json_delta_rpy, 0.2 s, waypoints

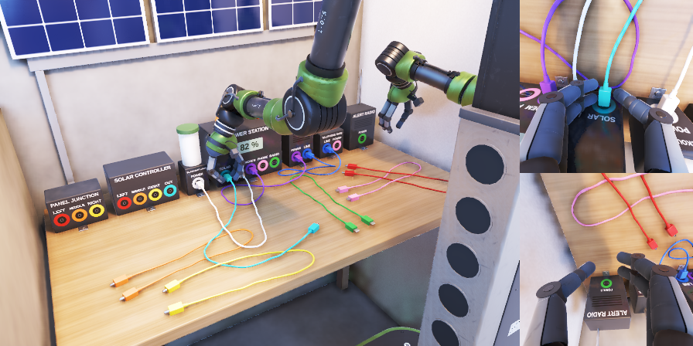R 418 -244 134, 17 0 -99, 0 100 0, 31, tips 0 -24 145, 12 23 146, -12 23 147. L 546 282 43, 7 -11 -99, 2 99 -11, 22, tips 0 19 144, 12 -20 147, -12 -20 146. Base. Camera -452 679 584, 80 -40 -45, -47 -88 -4

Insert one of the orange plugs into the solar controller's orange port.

{"right": {"position": {"x": 0.0, "y": 0.1, "z": 0.0}, "thumb": {"thumb_x": 0.0, "thumb_y": -0.3, "thumb_z": -0.3}, "middle": {"middle_x": 0.0, "middle_y": 0.1, "middle_z": -0.1}}, "left": {"position": {"x": -0.1, "y": -0.3, "z": 0.2}, "grip": 0.20, "thumb": {"thumb_x": 0.0, "thumb_y": 3.0, "thumb_z": 1.0}, "index": {"index_x": 0.0, "index_y": -0.5, "index_z": -0.1}, "middle": {"middle_x": 0.0, "middle_y": -0.4, "middle_z": 0.0}}}
